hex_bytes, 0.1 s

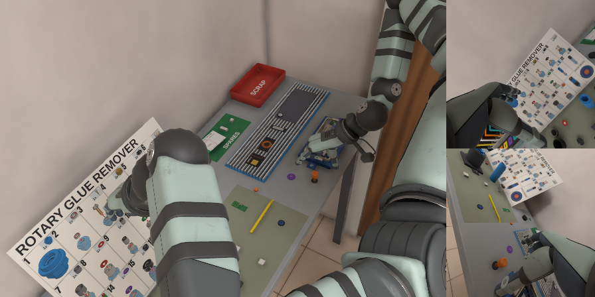R 158 811 711, -10 99 4, -98 -11 15, 60, tips 13 -10 103, 14 88 104, 5 36 63, -8 34 55. L -197 554 391, 0 100 0, 84 0 -54, 81, tips 13 10 103, 18 -89 104, 3 -89 105, -11 -90 102. Base. Camera 879, -8 71 70, 99 11 0

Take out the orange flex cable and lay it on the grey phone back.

7C782B8147F28047FB52580082F8067FF7C7807800800800800800800800800800800800800000800800800800800800800800800800800800800800800
